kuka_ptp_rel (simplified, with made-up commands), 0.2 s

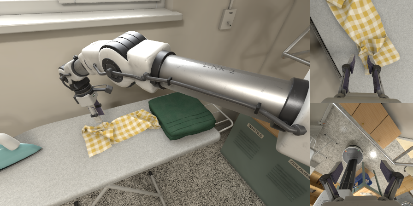R joints 154 0 88 0 -66 0, 563 -247 1330, 0 0 -100, 0 -100 0, 96. L joints 98 76 34 1 -70 36, 273 832 952, 9 -24 -97, -93 -37 0, 34. Torso joints 810. Camera -124 451 1461, 72 24 -64, 35 -94 4

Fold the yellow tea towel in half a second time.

L: PTP_REL {A1 -1.66, A2 -0.50, A3 -1.29, A4 1.66, A5 -1.23, A6 -0.86}
